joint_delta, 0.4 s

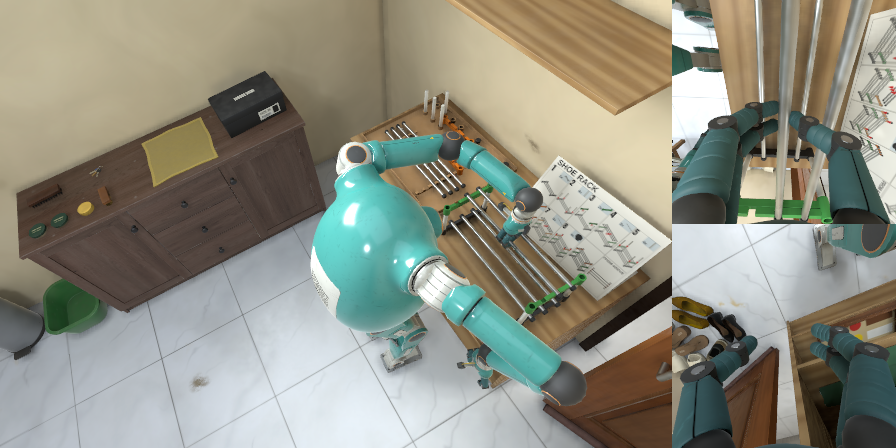R joints 51 86 -118 124 13 -34 26, 124 -393 636, -1 2 -100, 34 94 2, 59, tips 0 -39 145, 12 37 146, -12 37 146. L joints 97 10 -70 77 -99 92 85, 409 -135 897, 0 1 -100, 100 -1 0, 8, tips 0 13 144, 12 -12 146, -12 -12 146. Torso joints 463. Base. Camera -267 -527 2115, 14 53 -84, 88 -46 -14

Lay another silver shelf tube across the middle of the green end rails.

R500500500500500500500501t500500500i500500500m500500500 L500500500499500500500504t500503500i500497500m500497500 B500500500
